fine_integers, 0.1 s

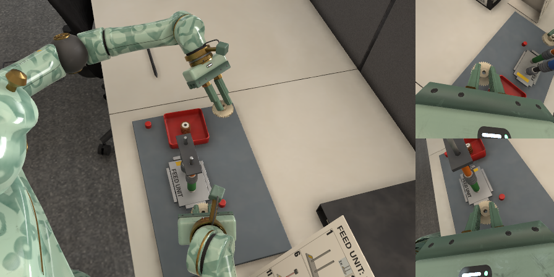R 485 -82 85, 36 61 -70, 86 -51 0, 20. L 691 127 114, 9 -70 -71, -99 -11 -1, 19. Camera 264 -371 866, 35 46 -81, 82 -57 3
48490,-8243,8522,-22519,-12835,-9439,2022,69127,12697,11369,18725,-16792,7875,1939

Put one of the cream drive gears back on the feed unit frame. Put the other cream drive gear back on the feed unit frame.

48497,-7416,12260,-22507,-12851,-9431,0,65271,12170,14992,18649,-16771,7842,0
